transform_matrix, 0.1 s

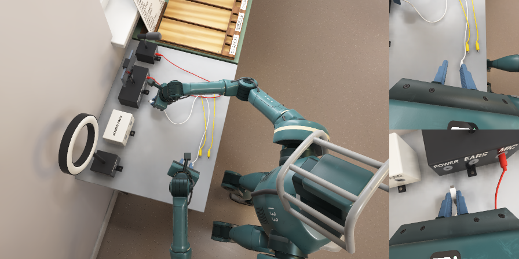R 635 -336 847, 51 -2 -86, -1 -100 1, 12. L 416 -76 910, 3 -56 -82, -98 16 -15, 30. Base. Camera 381 148 1985, 3 -33 -94, -97 -24 5
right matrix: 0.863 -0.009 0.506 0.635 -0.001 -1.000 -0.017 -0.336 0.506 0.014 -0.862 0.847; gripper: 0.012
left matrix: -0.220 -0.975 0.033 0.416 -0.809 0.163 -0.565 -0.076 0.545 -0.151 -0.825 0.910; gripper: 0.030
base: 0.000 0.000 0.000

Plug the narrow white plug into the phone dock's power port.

right matrix: 0.863 -0.009 0.505 0.635 -0.001 -1.000 -0.016 -0.336 0.506 0.013 -0.863 0.847; gripper: 0.000
left matrix: -0.103 -0.994 -0.021 0.397 -0.849 0.099 -0.519 -0.070 0.518 -0.036 -0.854 0.900
